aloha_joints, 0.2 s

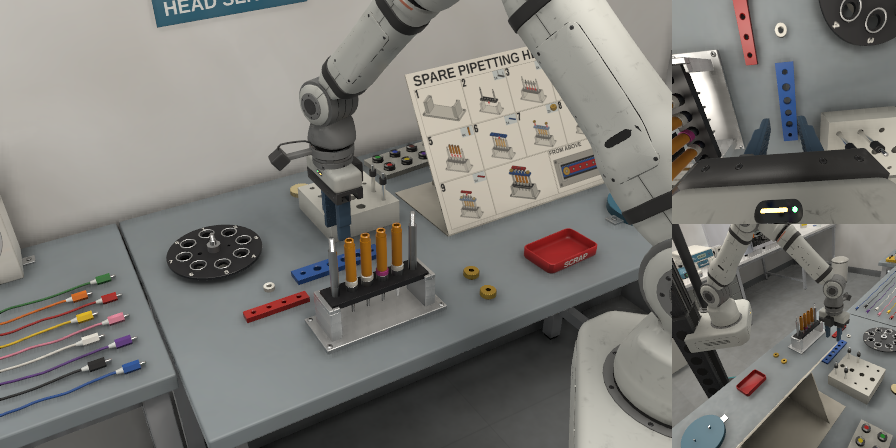R joints 27 37 100 0 43 -71, 552 -254 87, 0 0 -100, 69 -72 1, 39. Torso joints 484. Base. Camera 234 622 665, 29 -80 -52, -95 -31 -6
[0.476, 0.641, 1.739, -0.003, 0.756, -1.237, 0.35, 0.484, 0.000, 0.000, 0.000]

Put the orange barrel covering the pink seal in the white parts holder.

[0.460, 0.518, 1.800, -0.003, 0.819, -1.221, 0.32, 0.484, 0.000, 0.000, 0.000]
